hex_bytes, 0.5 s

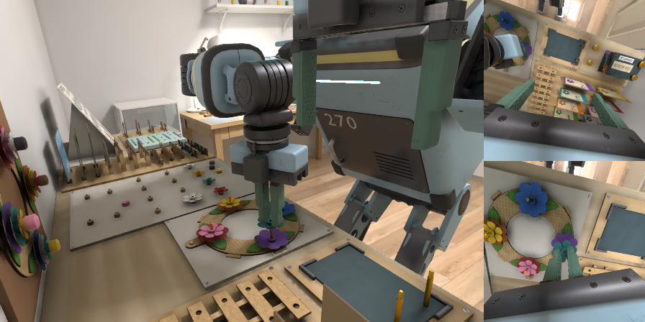R 31 244 421, 0 100 0, 81 0 -59, 13. L 98 58 258, 0 100 0, 55 0 -84, 110. Base. Camera 298, -2 33 94, 100 7 0

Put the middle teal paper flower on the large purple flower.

7F47FB8D7800800800E7A800800800800800800000800800800
